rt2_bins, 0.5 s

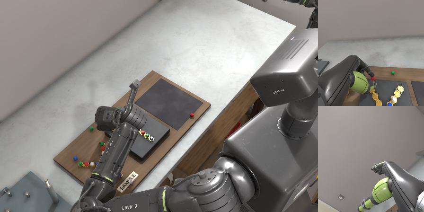R 368 -256 489, 30 95 6, 95 -30 7, 96, tips 15 -12 123, 21 106 124, 4 106 125, -13 107 122, -28 104 102. L 525 158 79, 27 -36 -89, -80 -60 0, 2, tips 15 -33 124, 16 -57 126, 7 -44 68, -10 -41 60, -21 -40 55. Camera -157 536 1093, 48 -41 -78, -65 -76 0

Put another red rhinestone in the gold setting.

0 128 128 128 128 128 128 0 128 128 128 128 128 128 128 128 128 128 128 128 128 128 128 114 80 117 129 128 109 255 128 128 128 128 128 128 128 128 128 128 128 128 128 128 128
